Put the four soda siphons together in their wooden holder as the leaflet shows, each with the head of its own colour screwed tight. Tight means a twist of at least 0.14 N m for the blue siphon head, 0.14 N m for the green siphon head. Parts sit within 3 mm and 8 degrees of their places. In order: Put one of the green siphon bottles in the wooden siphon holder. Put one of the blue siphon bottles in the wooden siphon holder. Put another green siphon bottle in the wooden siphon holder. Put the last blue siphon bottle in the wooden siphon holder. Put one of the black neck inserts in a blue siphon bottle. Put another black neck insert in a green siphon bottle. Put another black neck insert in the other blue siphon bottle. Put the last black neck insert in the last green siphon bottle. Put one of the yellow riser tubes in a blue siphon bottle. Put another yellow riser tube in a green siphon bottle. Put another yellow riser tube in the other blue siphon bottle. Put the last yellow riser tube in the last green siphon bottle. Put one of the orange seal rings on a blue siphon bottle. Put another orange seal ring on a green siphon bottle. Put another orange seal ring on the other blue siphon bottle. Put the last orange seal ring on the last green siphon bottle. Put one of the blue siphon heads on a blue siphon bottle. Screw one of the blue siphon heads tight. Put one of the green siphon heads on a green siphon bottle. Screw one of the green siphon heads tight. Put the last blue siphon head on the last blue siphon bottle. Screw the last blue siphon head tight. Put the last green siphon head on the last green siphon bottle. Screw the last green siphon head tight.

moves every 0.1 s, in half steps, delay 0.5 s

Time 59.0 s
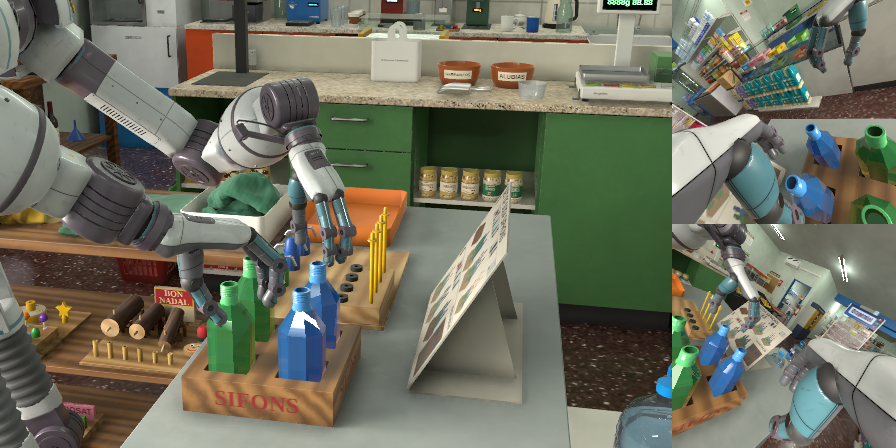C518 R467620529530595513587468538050t522523653i530593654m506593654e347516462 L490625601501600501444500583086t521496653i533389655m510389655e427614715

Lt500513498i492490498m500536452
Li495495498m501514468
hold
Lm501501493
Lm500500495
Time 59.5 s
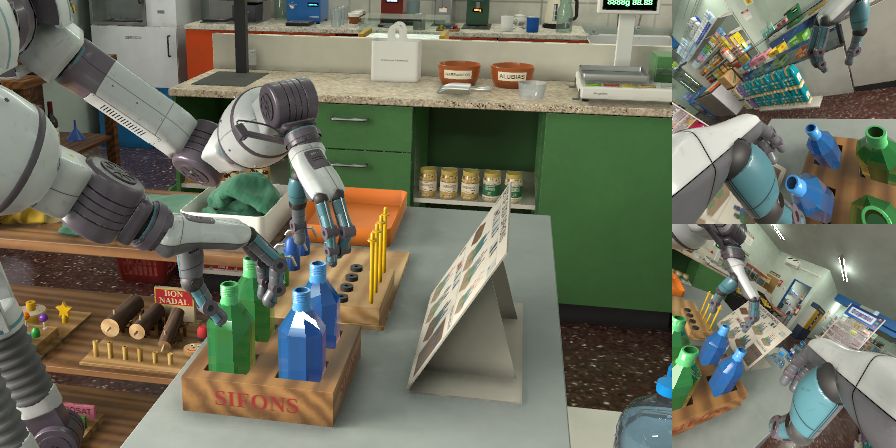C518 R467620529530595513587468538050t522523653i530593654m506593654e347516462 L490625601501600501443500582084t521501654i530382655m508411647e427614715

Lm500500496
L501500503t500493502i499502501
L506506516502502501500t500489502i499505501
L513514532502504501500t501487501i500508500e496492528
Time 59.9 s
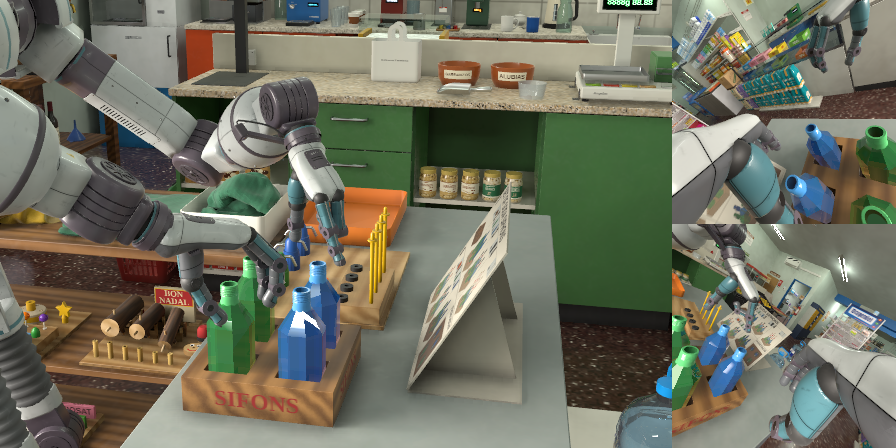C518 R467620529530595513587468538050t522523653i530593654m506593654e347516462 L490625601501600501443500582083t521513652i522374654m508445598e427614715

L523528557502506501500t500488500i500509500
L529538578503508502500t500490500i500509500
L528546589502508504500t500490500i500510500
L524550592502510504500t500491498i500511498
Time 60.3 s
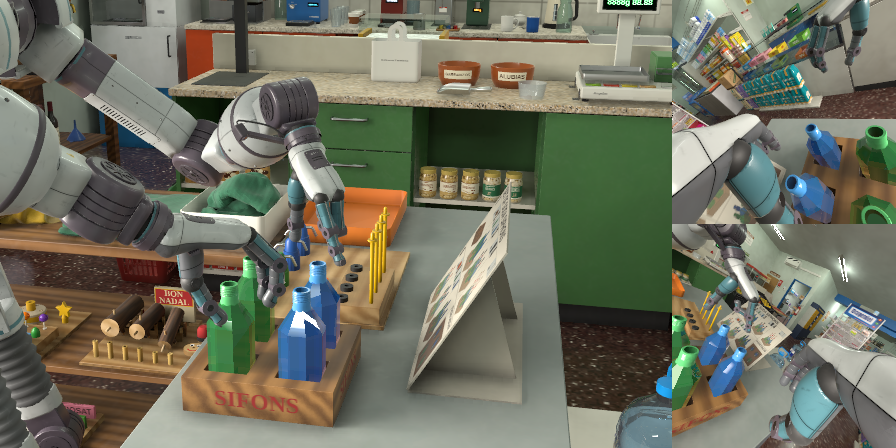C518 R467620529530595513587468538050t522523653i530593654m506593654e347516462 L490625601501600501444500583082t521512652i522374654m508446593e427614715

L519556593503510502500t500490492i500511493
L515558592503510502500t502490485i502509488
L508560591505510503500t503491483i503508485
L503562588505510503500t502493488i503508488
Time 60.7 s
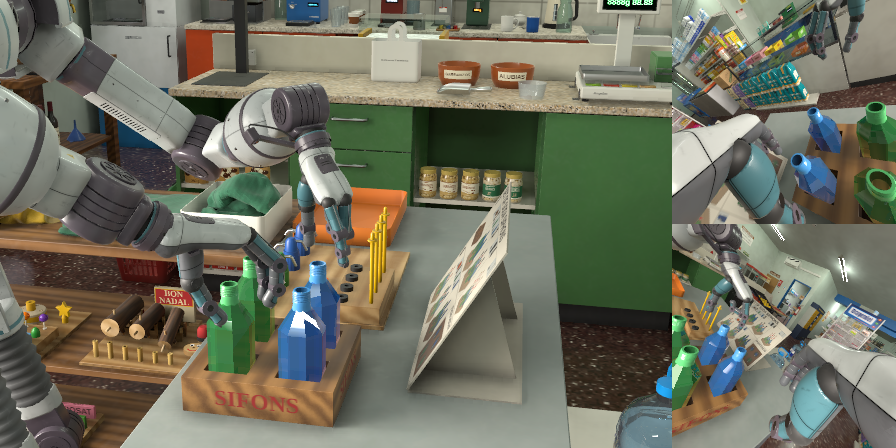C518 R467620529530595513587468538050t522523653i530593654m506593654e347516462 L494631612500600503447498585060t521496653i521386655m508446593e425613724

L501566584504510505500t500492494i501504493
L501570577502508504500t499495498i500503498
L509566556503508502500t500499500i500504500
L514562533503506502500
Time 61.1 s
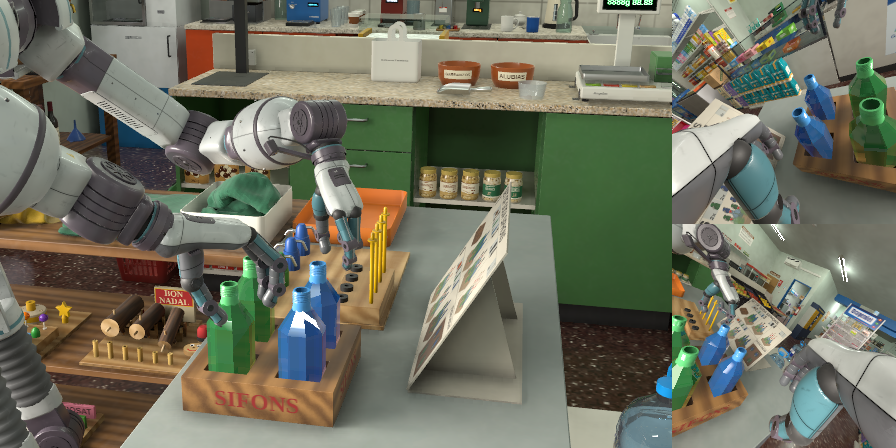C518 R467620529530595513587468538050t522523653i530593654m506593654e347516462 L498642631499600505453495588037t522482645i522402647m508446593e418613736

L515546510503506502500t500499500
L511532502t500498499i500501499m500500499
L506514499t500500499i500500499m501500500
Lt500499500i500499500
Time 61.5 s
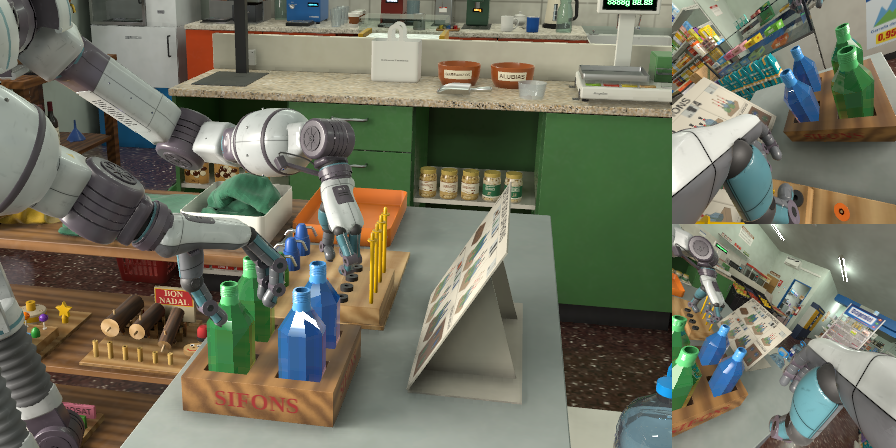C518 R467620529530595513587468538050t522523653i530593654m506593654e347516462 L498655648497600507460492591024t524472633i525409635m508446593e411613745

Lt500500501i500499501m500500501
hold
L500502500
L500512500
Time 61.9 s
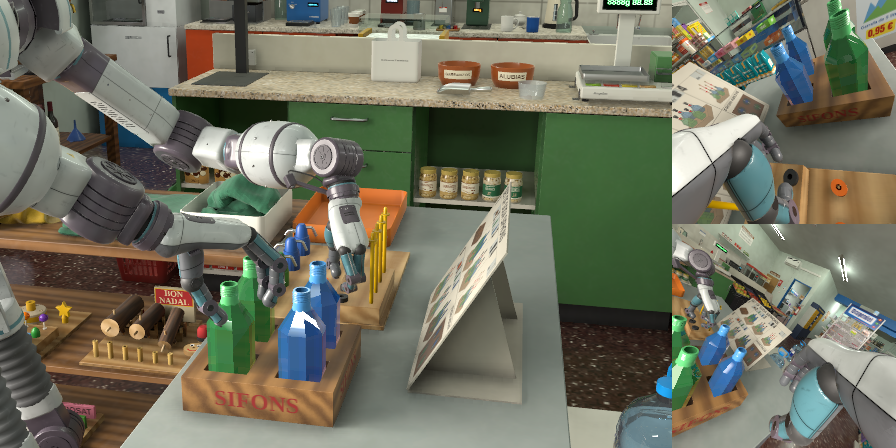C518 R467620529530595513587468538050t522523653i530593654m506593654e347516462 L501666653496599509464490593021t524471633i525413635m508446593e411614744

L500522500
L501530498
L501530498
L500524500
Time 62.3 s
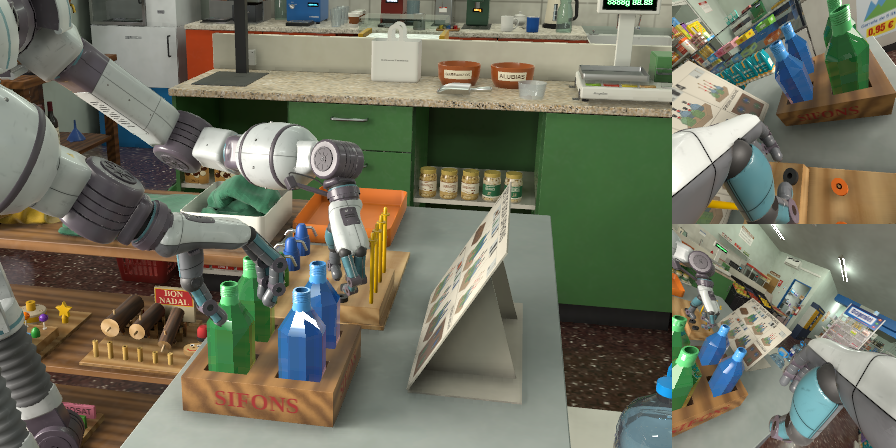C518 R467620529530595513587468538050t522523653i530593654m506593654e347516462 L501666653496599510464490593021t524471633i525412635m509446593e411614744

L500516500
hold
hold
hold
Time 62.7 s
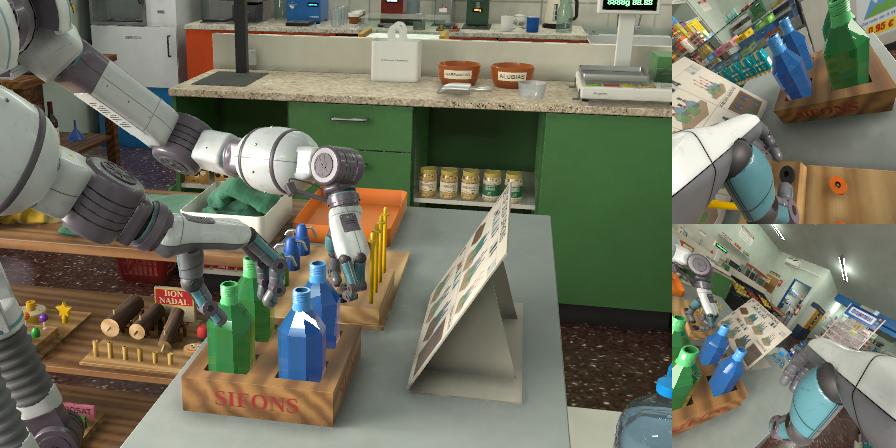C518 R467620529530595513587468538050t522523653i530593654m506593654e347516462 L501670653496599510464489593021t524471634i525412635m509446593e410616743

hold
Lt500498500i500501501
Lt500495500i500504501
hold
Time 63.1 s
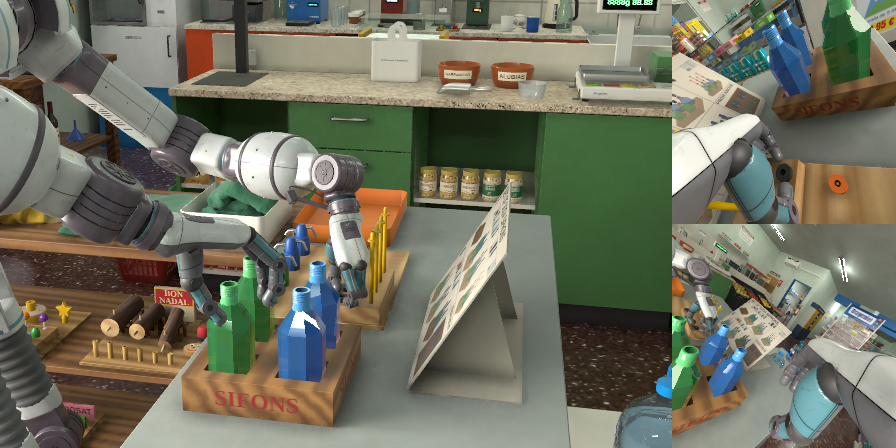C518 R467620529530595513587468538050t522523653i530593654m506593654e347516462 L501673653496599509464490593021t524471634i525413635m509446593e410617742

Lt500496500i500504501
Li500504501
Li500504501
Lt500498499i501505500
Lt500497499i501505500
Lt500497500i501505500
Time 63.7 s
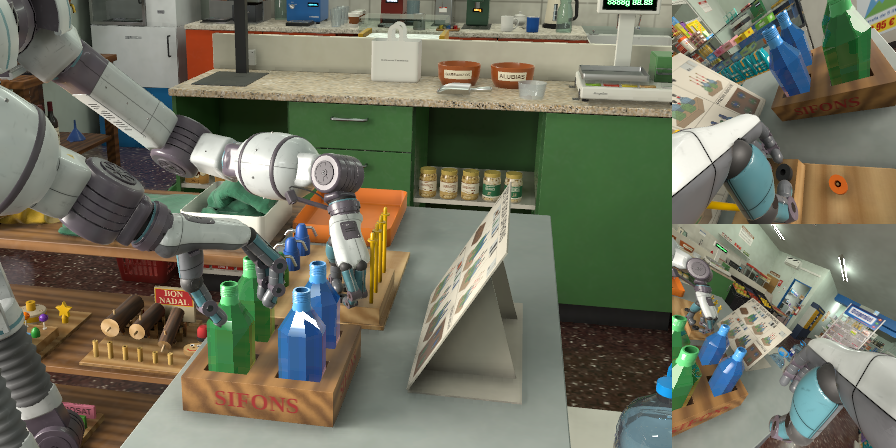C518 R467620529530595513587468538050t522523653i530593654m506593654e347516462 L501673652496599509463490593016t524467634i526417635m509446593e409617742

Lt500501500i500501500m500500499
Lt500498499i500502499m500500497
Lm500501496
L497502501t500496499i500503499m500500496
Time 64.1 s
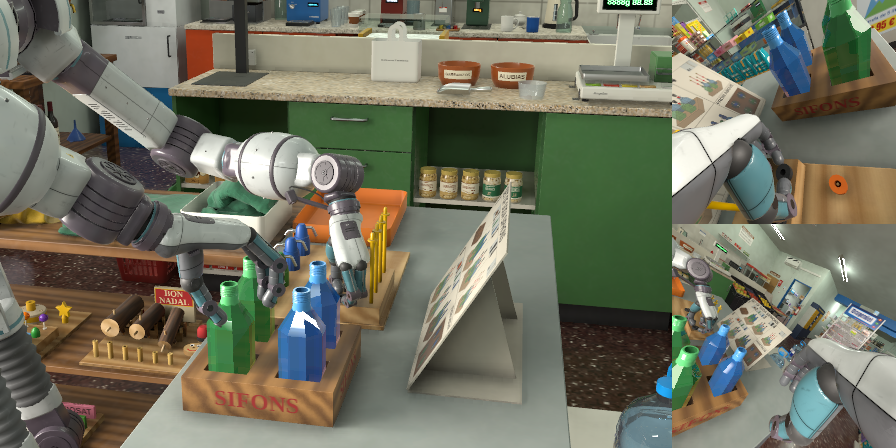C518 R467620529530595513587468538050t522523653i530593654m506593654e347516462 L501673652496600509463490593011t524464633i526421635m509446593e409617742

L497488501m500500496
L497468501m500500496
L494452501i501504499m500500497
L490446501t501496498i501505498m500500497
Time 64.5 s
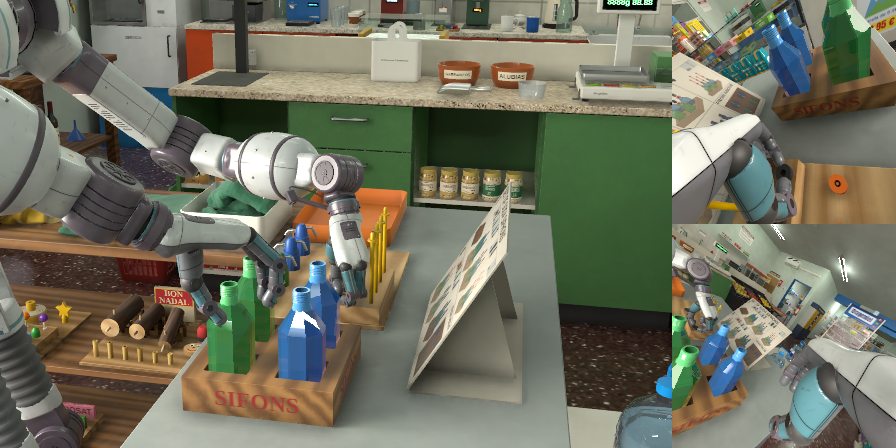C518 R467620529530595513587468538050t522523653i530593654m506593654e347516462 L501673653496599509463490593009t524464633i527423635m509446591e409617742

L476432497t501495498i501505498m500500497
L464416486502500501500t501494498i501506498m500500496
L464408463
L472412439502500504500m500499497
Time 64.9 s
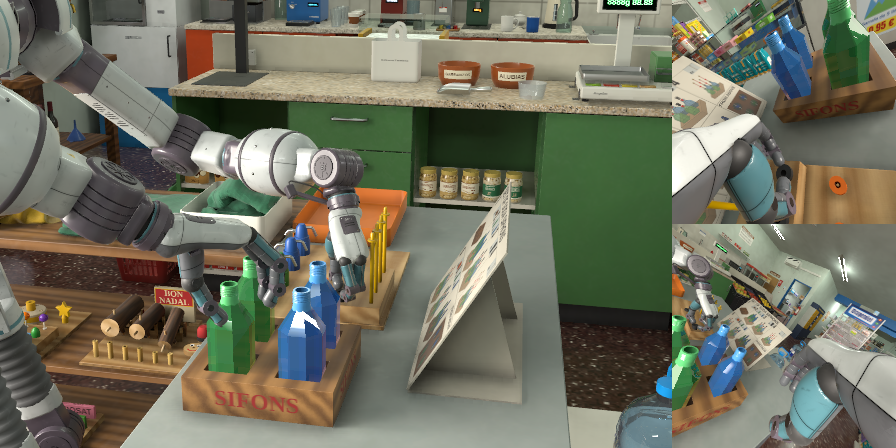C518 R467620529530595513587468538050t522523653i530593654m506593654e347516462 L501669653496599510463490593008t524463633i526423635m509446586e410616743

L483418423
L491422411
L491428406501500503500e559478441
L490432404502500504500
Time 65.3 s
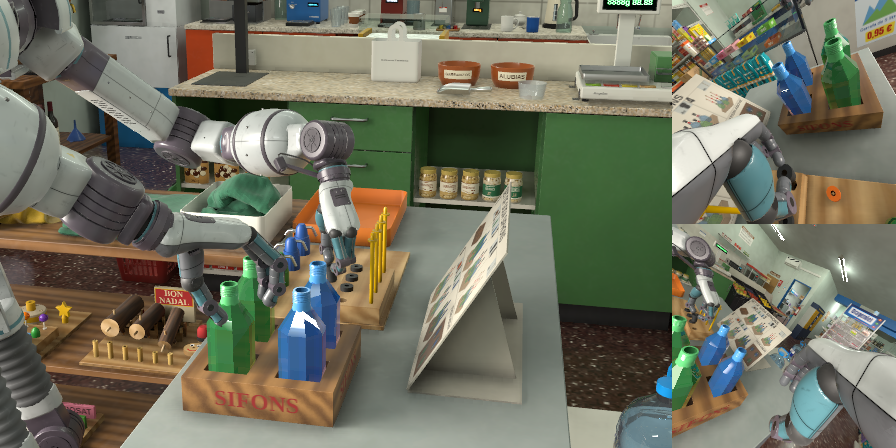C518 R467620529530595513587468538050t522523653i530593654m506593654e347516462 L495654651496599510463489592008t524463633i527424635m509446582e410613747

L489438403
L489444398501500503500
L490450394
L489456391501500503500
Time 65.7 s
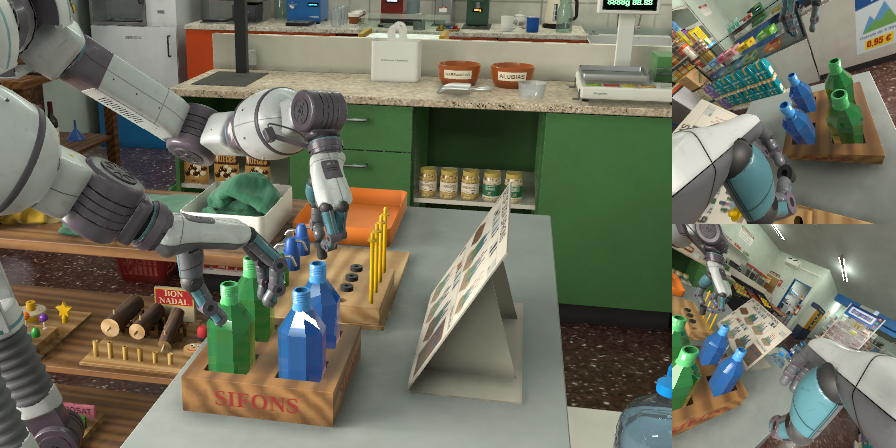C518 R467620529530595513587468538050t522523653i530593654m506593654e347516462 L492637635495599511464488592008t524463634i527424636m509445579e419609740

L487464390
L488472388
L488482385500500500500
L488492388502500501500
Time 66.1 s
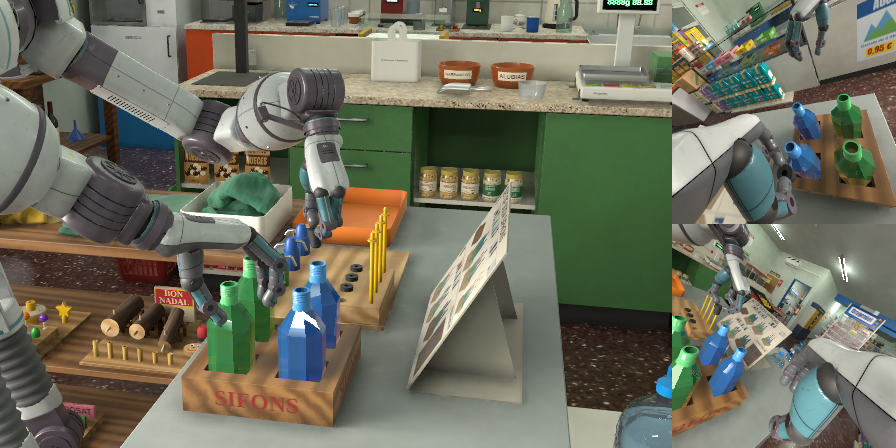C518 R467620529530595512587468538050t522523653i530593654m506593654e347516462 L490624614493599512464486592008t524463634i527424636m509445579e431605725

L491510406
L493528429500500500500
L496536462
L499532487
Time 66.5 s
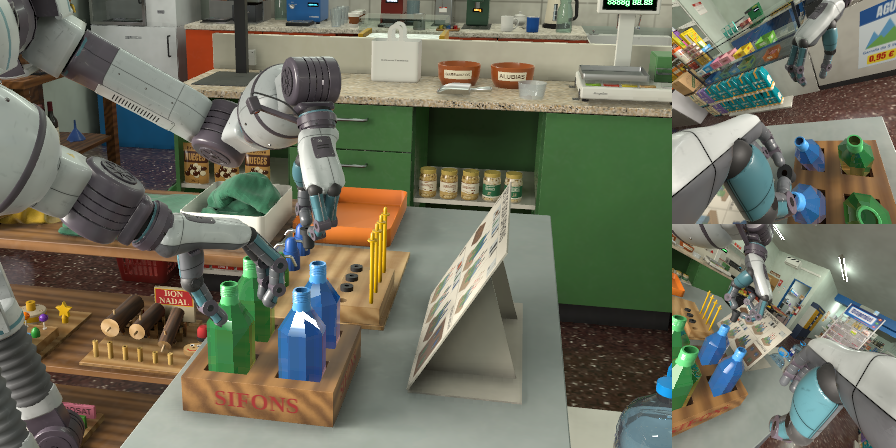C518 R467620529530595512587468538050t522523653i530593654m506593654e347516462 L487617591491599513464485592008t524463634i527424636m509445579e439601706

L500520500
L501510503
hold
hold
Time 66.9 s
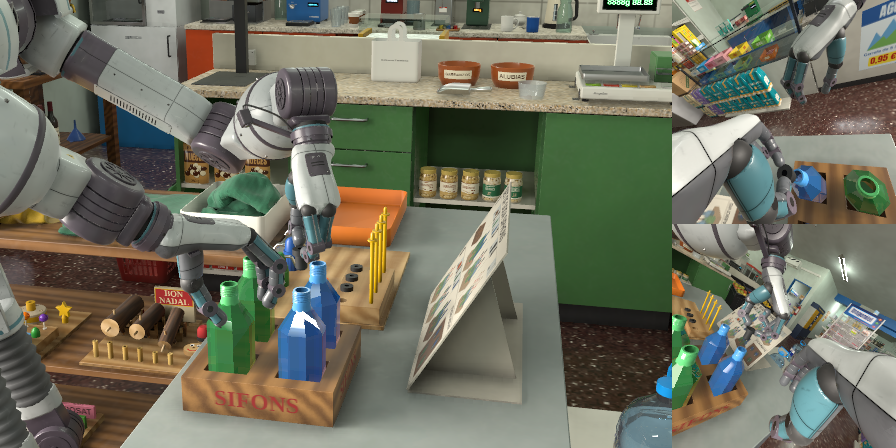C518 R467621529530595513587468538050t522523653i530593654m506593654e347516462 L485620573490598515464483592008t524463634i527424636m509445579e442599688

L501510498501500503500
L503518499501500506500
L503520499
L502516501
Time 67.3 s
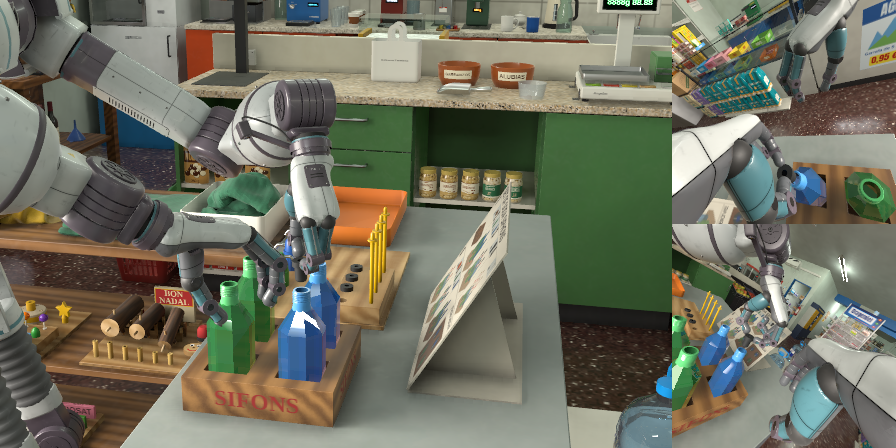C518 R467620530530595512587468538050t522523653i530593654m506593654e347516462 L486623572490599514464484592008t524463634i527424636m509445579e441601687

L500514500
L500516500
L500518500
L500522500
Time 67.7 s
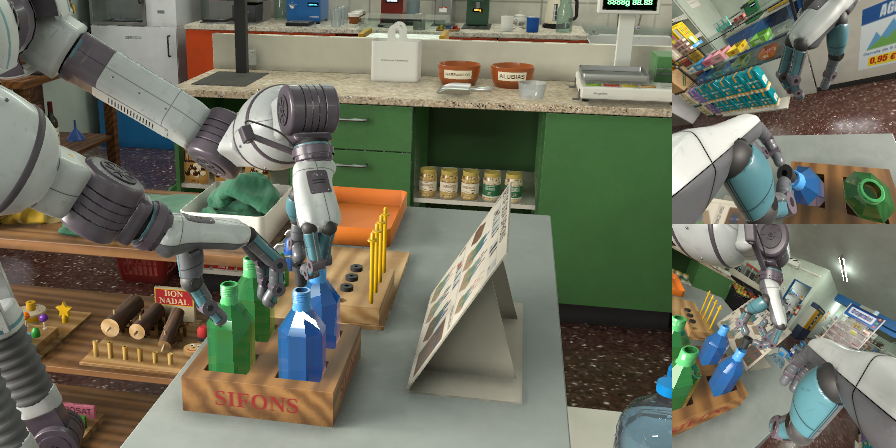C518 R467620529530595513587468538050t522523653i530593654m506593654e347516462 L486626572488598514465482592008t524463634i527424636m509445579e441602687

L500522500
L500520500
L500512500
hold
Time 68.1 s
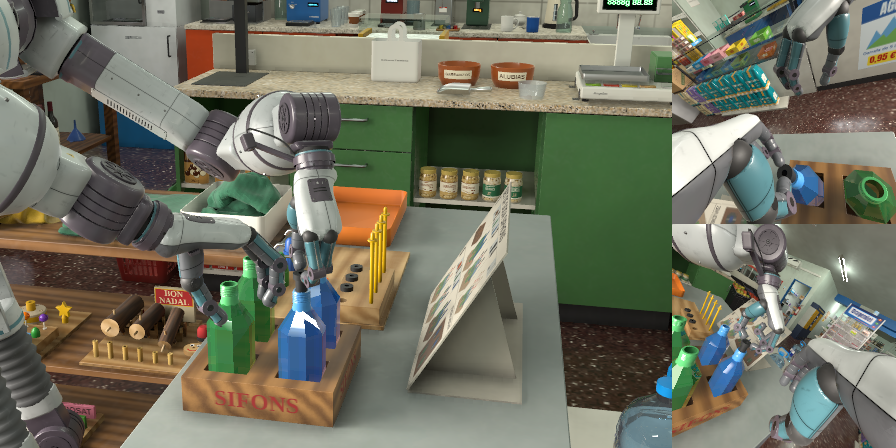C518 R467620529530595513587468538050t522523653i530593654m506593654e347516462 L486629572488598514465482592008t524463634i527424636m509445579e440603687

hold
Lt500496498i500504498
Lt500498499i500502499
Lt500501500i500499500
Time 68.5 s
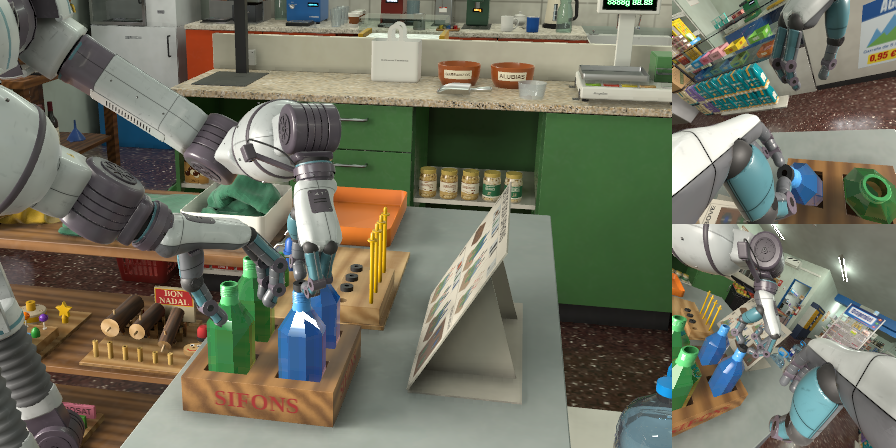C518 R467620529530595513587468538050t522523653i530593654m506593654e347516462 L486633572488598514465482592008t524463634i527424636m509445579e439605687

hold
Lt500501500i500498500
Lt500502500
Lt500504500i499494500m500501506
Lt500507501i499492500m500500507
Li499492500m500500507
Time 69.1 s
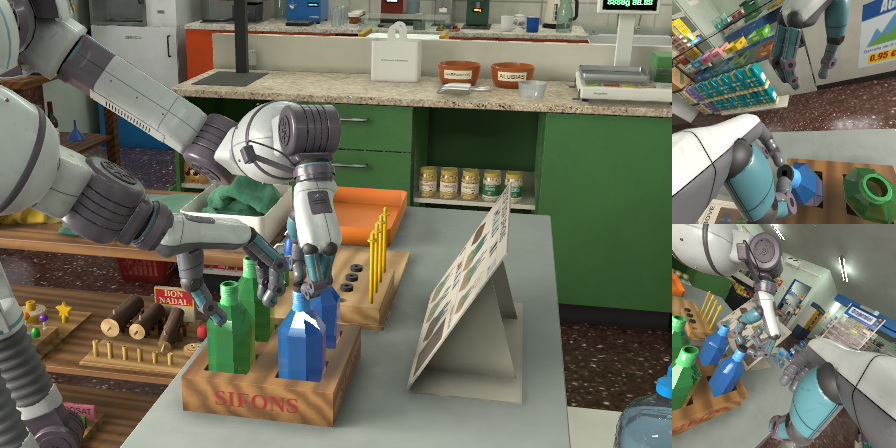C518 R467620529530595513587468538050t522523653i530593654m506593654e347516462 L486634572488598514465482592009t524463633i526424635m509445579e439605687

Lt500503500m500500507
Lm500501506
Lt500500499m500500504
L500496500
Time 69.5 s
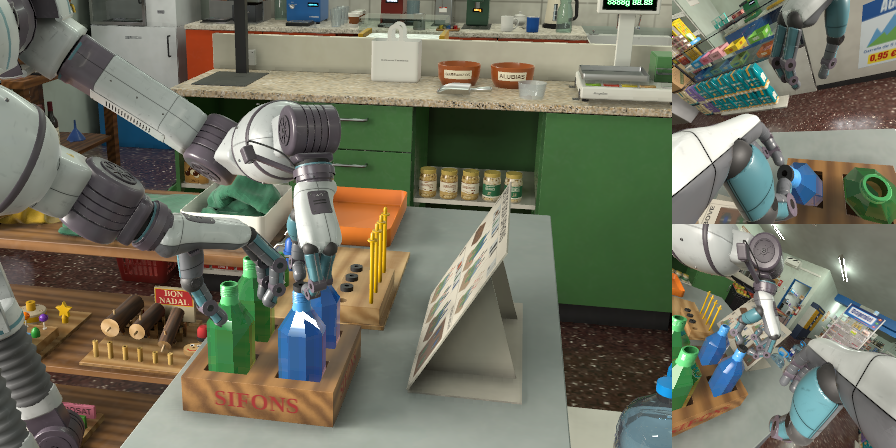C518 R467620529530595513587468538050t522523653i530593654m506593654e347516462 L486633572488598514465482592012t524466633i526421635m509445581e439605687

L501480503
L500460507
L505448534
L507448564499500497500
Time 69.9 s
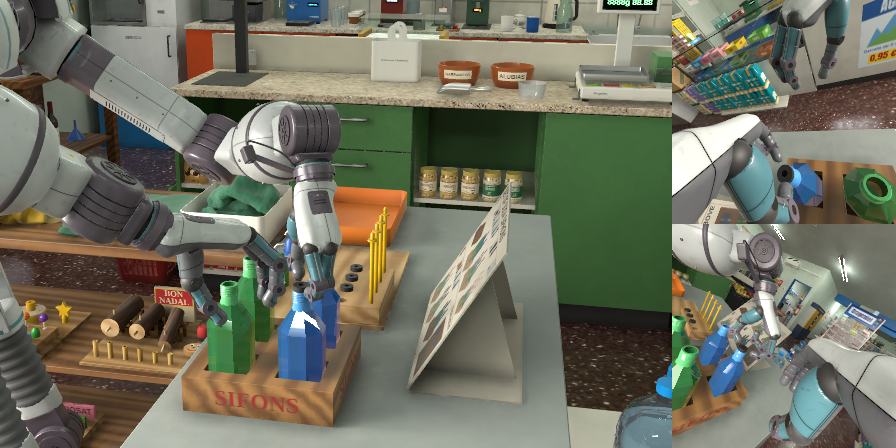C518 R467620529530595513587468538050t522523653i530593654m506593654e347516462 L486634572488598514465482592021t524471634i525413635m509446591e439605687

L511462595e500488581
L512480612498500499500
L514494618
L513504617500500500500
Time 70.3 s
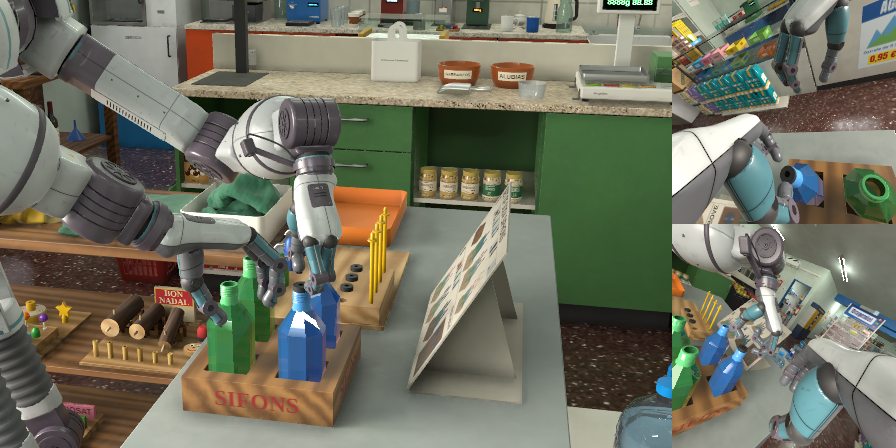C518 R467620529530595513587468538050t522523653i530593654m506593654e347516462 L486629573488598514464482592021t524471633i525413635m509446592e440604687

L514512616500500500500
L512522615498500499500
L512528615
L512534615501500498500
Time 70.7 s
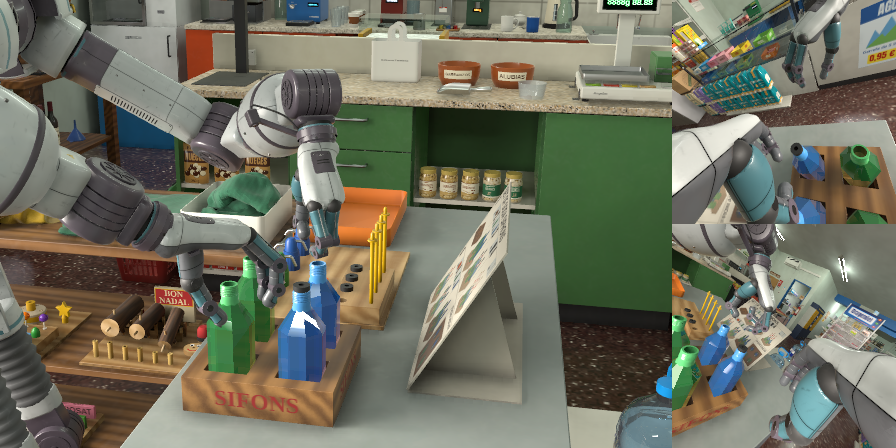C518 R467620529530595513587468538050t522523653i530593654m506593654e346516462 L488621590490599513464484592021t524471633i525413635m509446592e439601702

L513542610501500498500
L511550605498500499500
L512554603498500499500
L512558603
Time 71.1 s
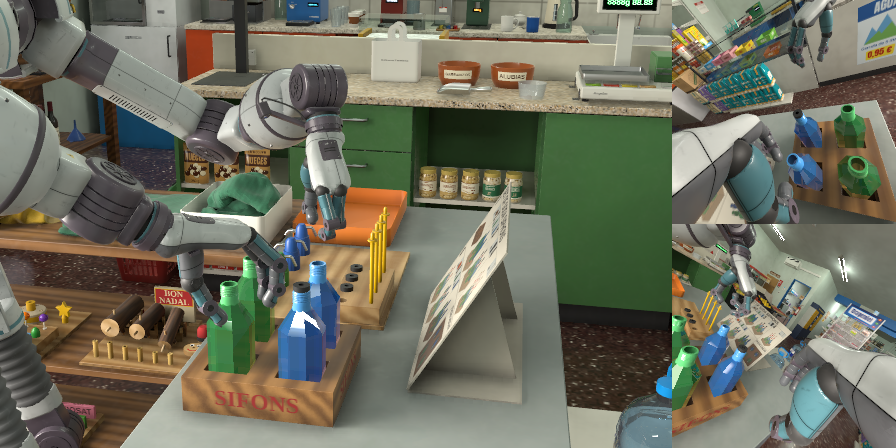C518 R467620529530595513587468538050t522523653i530593654m506593654e347516462 L491624614492599512464486592021t524471633i525413635m509446592e432604722

L510564599499500497500
L512570593
L519580581
L530584564499500497500
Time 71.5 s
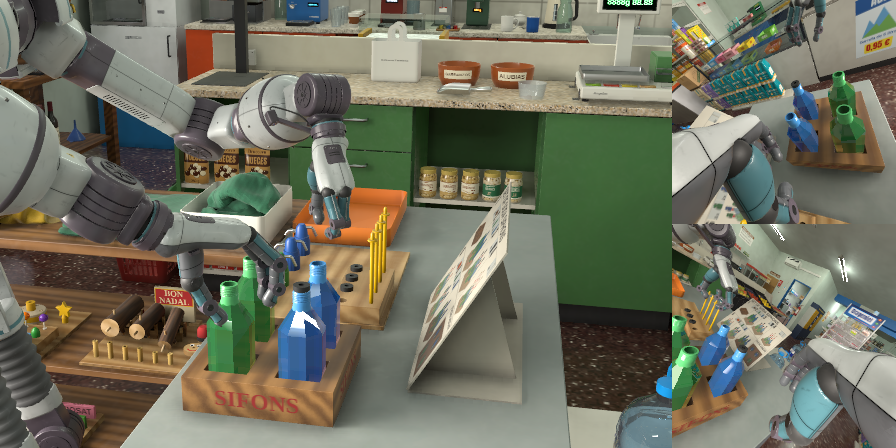C518 R467620529530595513587468538050t522523653i530593654m506593654e347516462 L493632637493599511464487592021t524471633i525413635m509446592e422606739

L533582538
L534572517499500497500
L525552502
L514532497
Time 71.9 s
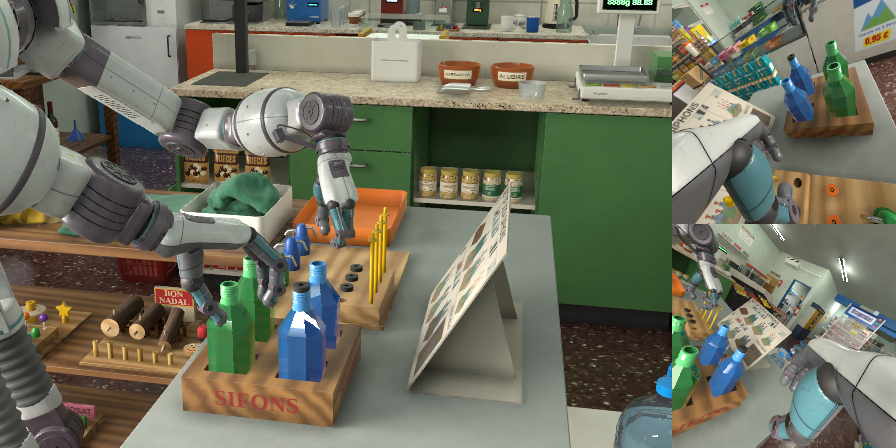C518 R467620529530595513587468538050t522523653i530593654m506593654e347516462 L495645657495599510463488592021t524471633i525413635m509446592e411608751

L506514499
hold
hold
hold
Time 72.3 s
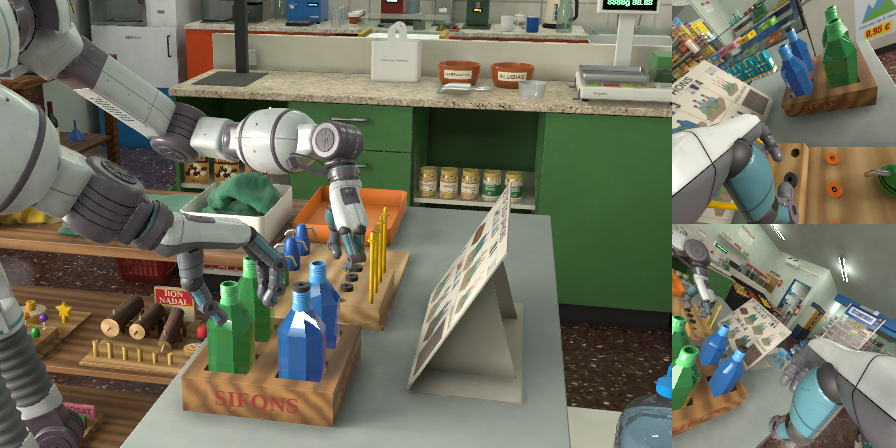C518 R467620529530595512587468538050t522523653i530593654m506593654e347516462 L502662667495599509463490593021t524471633i525413635m509446592e407611751

L499520497
L499538497
L498540499
L500524500
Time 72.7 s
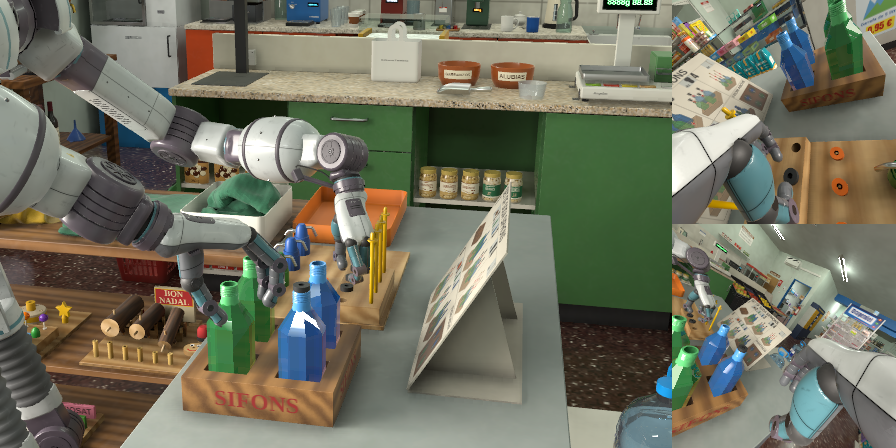C518 R467620529530595513587468538050t522523653i530593654m506593654e347516462 L504666667496599509463490592021t524471633i525413635m509446592e408613750

L500512500
hold
hold
hold
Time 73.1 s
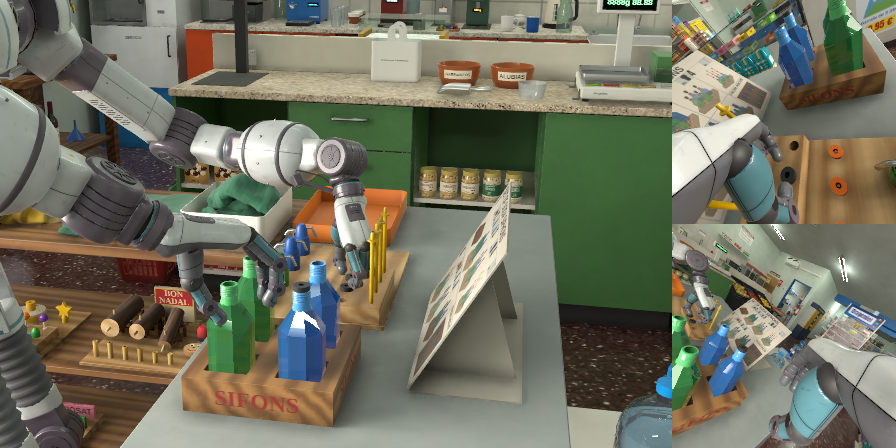C518 R467620529530595513587468538050t522523653i530593654m506593654e347516462 L504670666496599510463490592021t524471633i525413635m509446592e407614749

Lt500497500i500503500
L500502500t500495500i501505500
hold
Lt500497500i500504501
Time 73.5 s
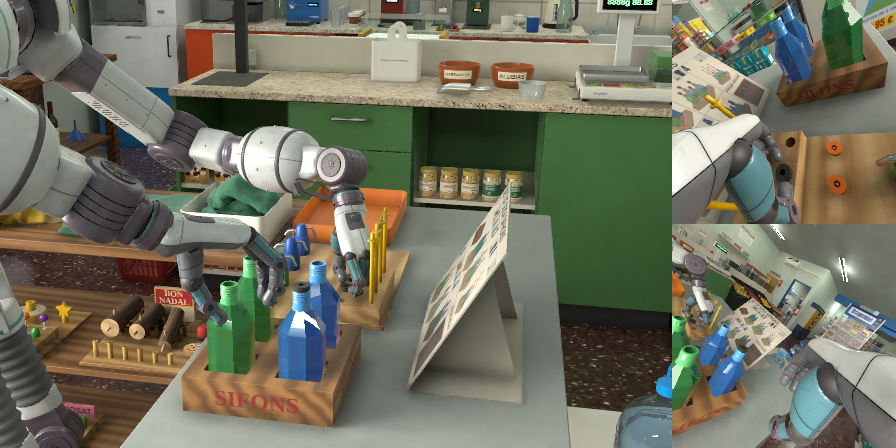C518 R467620529530595513587468538050t522523653i530593654m506593654e347516462 L504673666496599509463490592021t524471633i525413635m509446592e406615748

Li500504501
Lt500499500i500504501
Lt500498500i501505500
Lt500497500i501505500
Lt500501500i500501500
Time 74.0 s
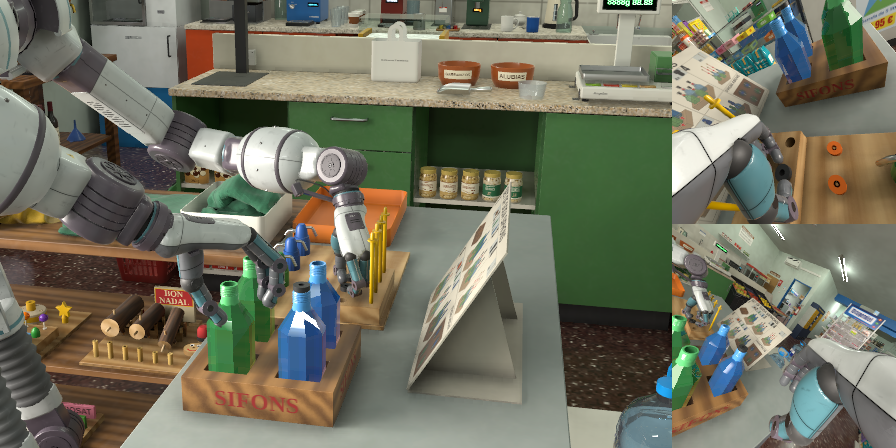C518 R467620529530595513587468538050t522523653i530593654m506593654e347516462 L504673666496599509463490592015t524467633i526418635m509446592e406615748

Lt500499499i500502499
Lt500497498i500503498m500500497
Lm500501496
L500492500t500497499i501504499m500500496
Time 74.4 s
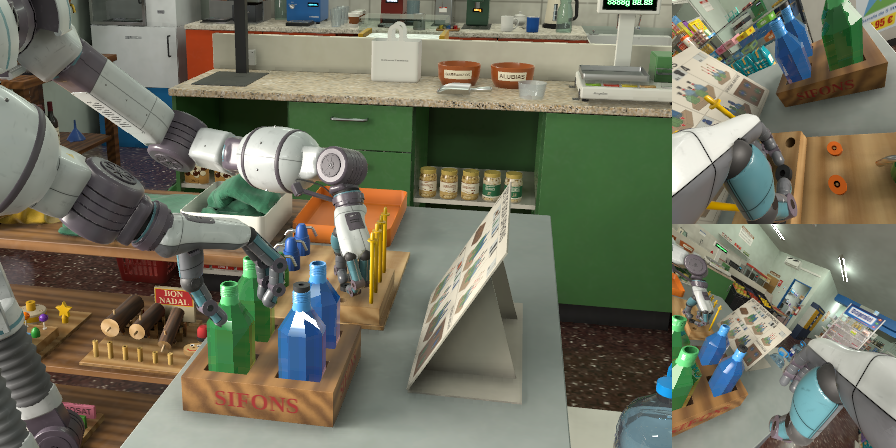C518 R467620529530595513587468538050t522523653i530593654m506593654e347516462 L504673666496599509463490592010t524464633i526423635m509446592e406615748

L500474500m500500496
L497456501t500497499m500500496
L493448500t500495499i500505498m500500496e505478518
L480442490i501506498m500500496
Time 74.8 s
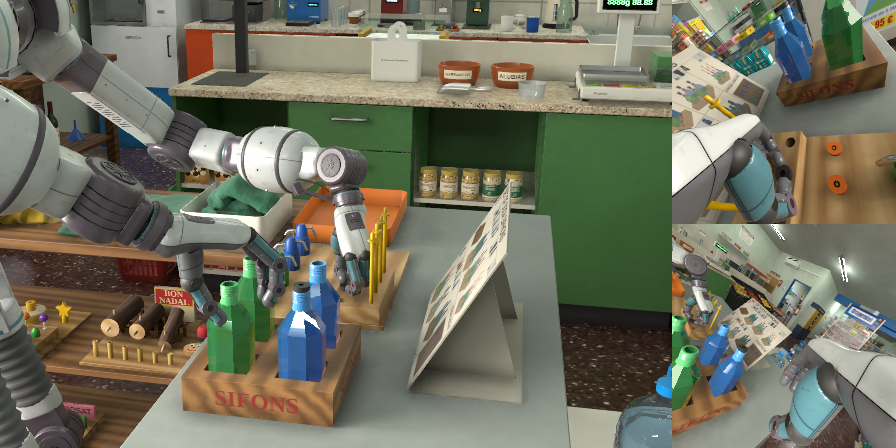C518 R467620529530595513587468538050t522523653i530593654m506593654e347516462 L504673666496599509463490592009t524464633i526423635m509445591e406615748

L468430475501500503500t500494498i501506497m500500497
L459422453t501493497m500499497
L459418434
L460422422501500503500m500499497
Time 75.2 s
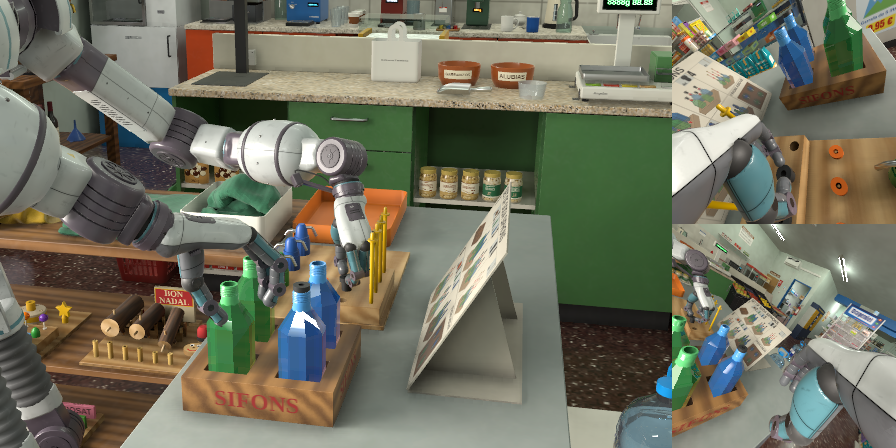C518 R467620529530595513587468538050t522523653i530593654m506593654e347516462 L504667666496599510463490592008t524464633i527424636m509446585e407614749

L460426418502500504500
L458428416
L458432414
L456436413501500503500
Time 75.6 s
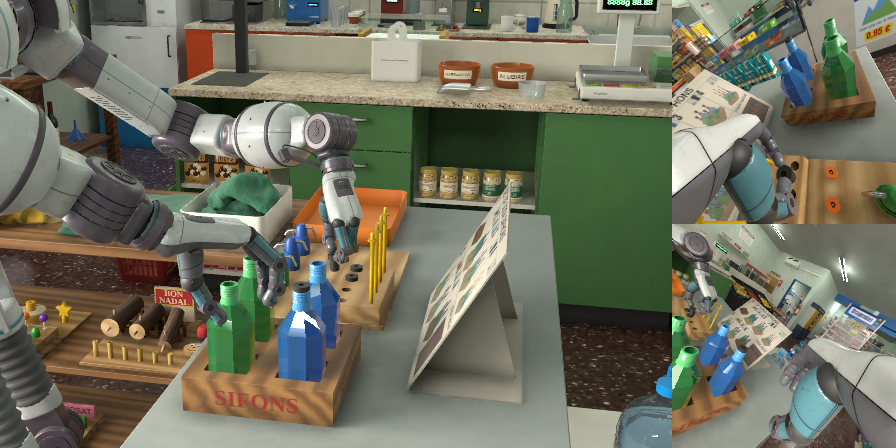C518 R467620529530595513587468538050t522523653i530593654m506593654e347516462 L497652660496599510463489592009t524464634i526424636m509445581e408610752

L454440409
L456444405501500503500
L454450404
L452458400501500503500
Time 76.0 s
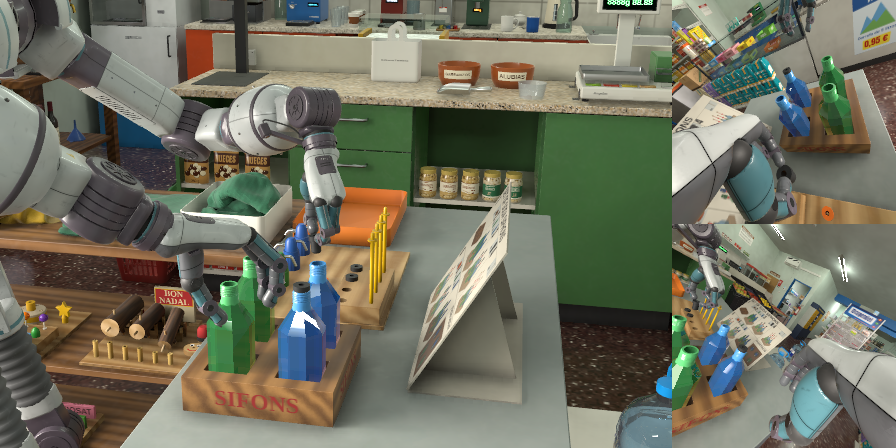C518 R467620529530595513587468538050t522523653i530593654m506593654e347516462 L488637643494599511463488592009t525464633i526424635m509444579e415608746

L450464399
L449470398501502503500
L448476396
L448486396502500501500
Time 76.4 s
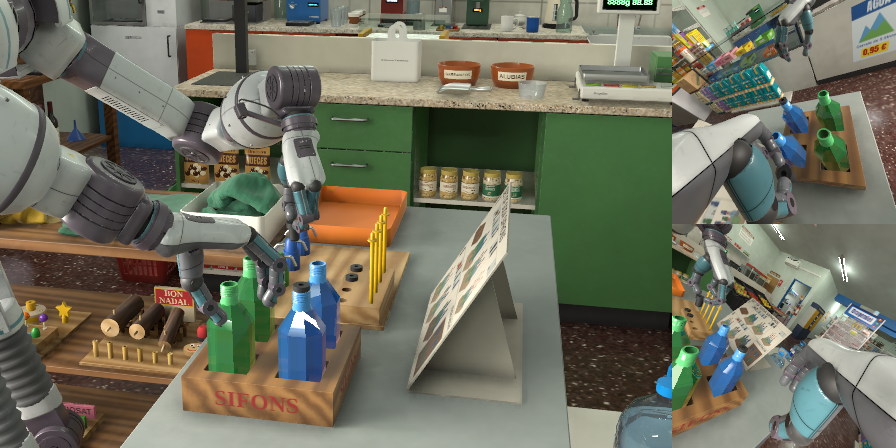C518 R467620529530595512587468538050t522523653i530593654m506593654e347516462 L479624624493599512463487592009t525464633i526424635m509444579e423607735

L448496396
L455508407501500503500
L465524425
L476534452
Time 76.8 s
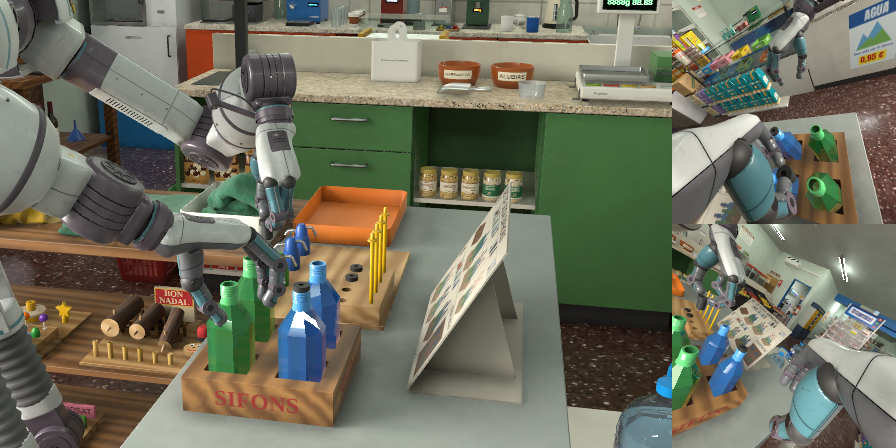C518 R467620529530595512587468538050t522523653i530593654m506593654e347516462 L468617603492599513464485592009t525464633i526424635m509444579e431607719

L488534478
L498524496
L501512503
hold
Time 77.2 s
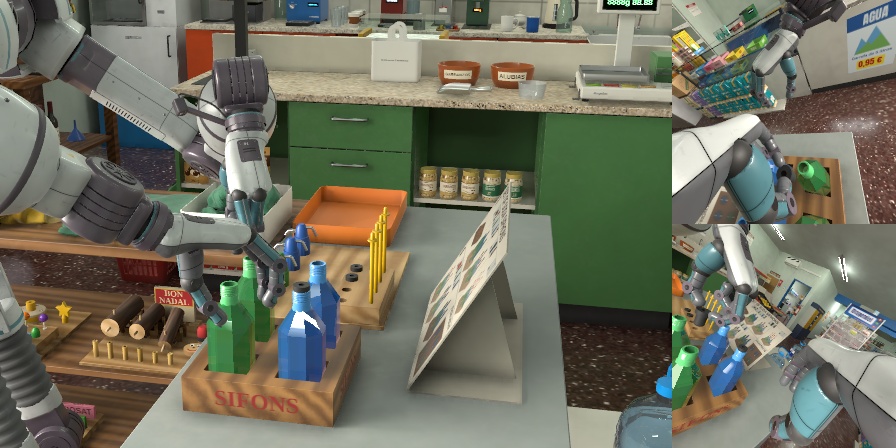C518 R467620529530595512587468538050t522523653i530593654m506593654e347516462 L458617582490599514464483592009t525464633i526424635m509444579e435608701

hold
hold
L501510498503500499500
L502520497504500500500
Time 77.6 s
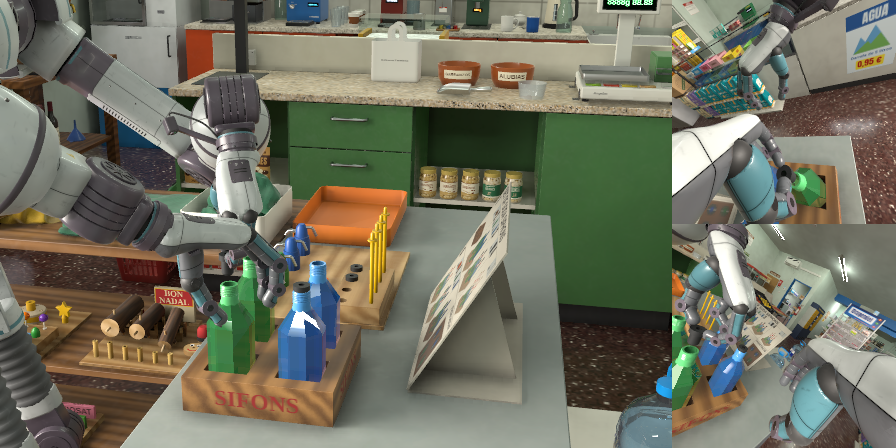C518 R467620529530595513587468538050t522523653i530593654m506593654e347516462 L456623578490599514465484592009t525464633i526424635m509444579e434611696

L501522498
L501516498
L500514500
L500516500
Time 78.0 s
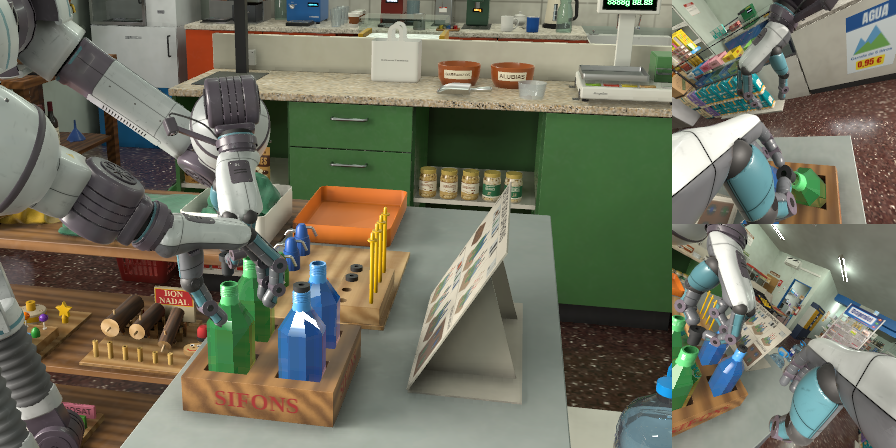C518 R467620529530595513587468538050t522523653i530593654m506593654e347516462 L456623578490599514465484592009t525464633i526424635m509444579e434611697

L500520500
L500522500
L502522501
L502518501
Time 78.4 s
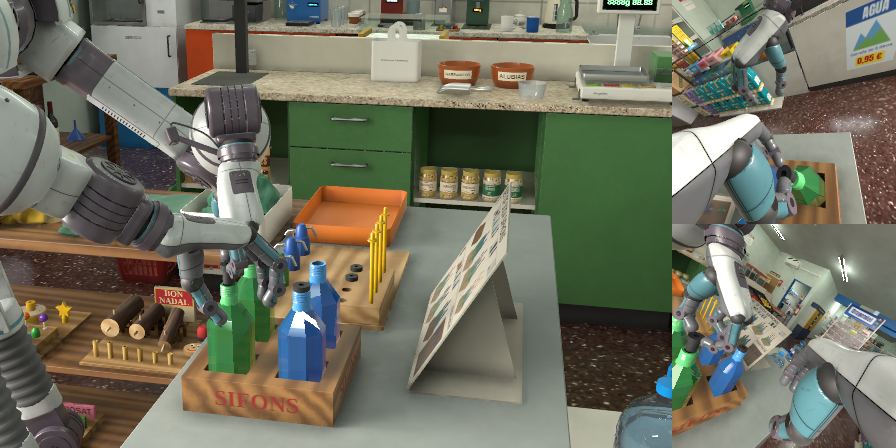C518 R467620529530595513587468538050t522523653i530593654m506593654e347516462 L456627577490598515465482592009t525464633i526424635m509444579e433612696

L500510500
hold
hold
Lt500495498i501505498
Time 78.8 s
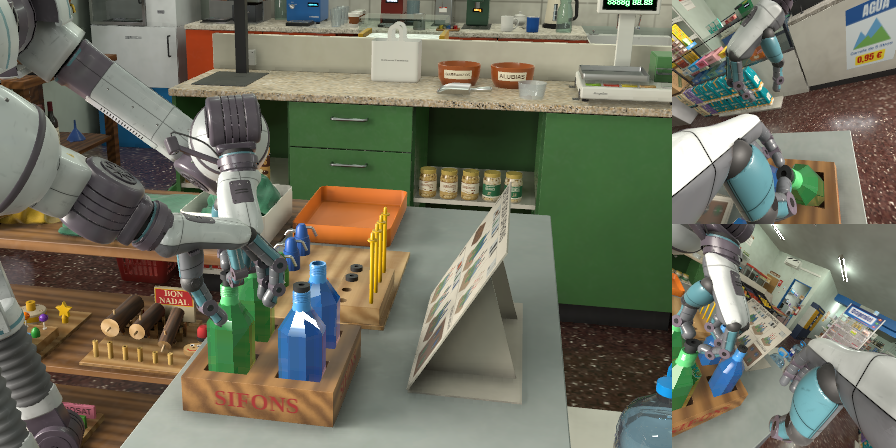C518 R467620529530595513587468538050t522523653i530593654m506593654e347516462 L456631577490598515465482592009t525464633i526424635m509444579e432613697

Lt500498499i500502499
Lt500501500i500499500
hold
Lt500501500i500498500
Lt500502500i500497500m500500501
Lt500505500i499493500m500501507
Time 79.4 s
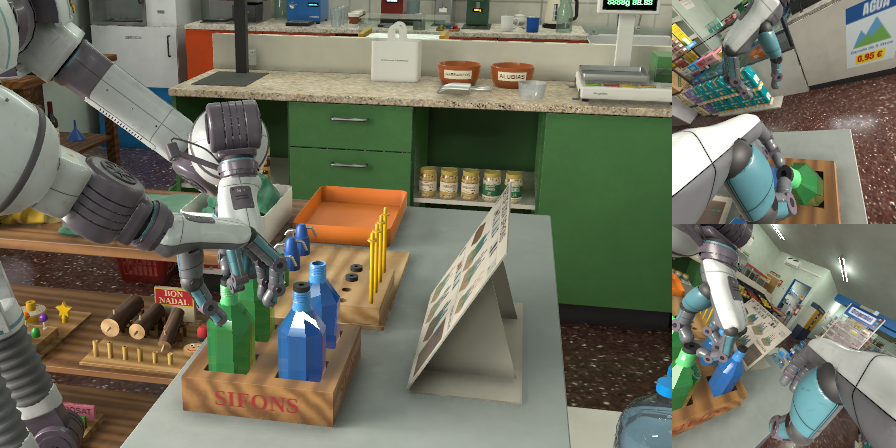C518 R467620529530595513587468538050t522523653i530593654m506593654e347516462 L456633577490598515465482592009t524464633i526424636m509444579e431614697

Lt500508501i499491500m500500507
Lt500505500m500500507
Lt500501500m500500507
L500498500m500501506
